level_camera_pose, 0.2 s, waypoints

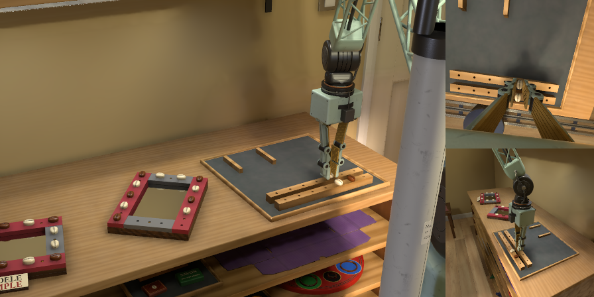R 316 842 1630, 0 100 0, 87 0 50, 17. Camera 1681, 0 43 90, 100 -1 0
R579711657500600500587500550017

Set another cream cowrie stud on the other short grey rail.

R578704657500600500587500550012
